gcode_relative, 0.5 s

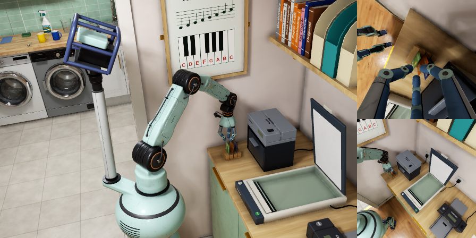R 525 -135 131, -1 1 -100, 70 -71 -1, 18, tips 0 -17 147, 15 8 147, -15 8 147. Camera -1024 -885 1303, 70 49 -51, 53 -85 -8

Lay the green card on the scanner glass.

G91 G1 X-0.2 Y0.8 Z-30.8 A0.0 B0.0 C0.0 S18.1
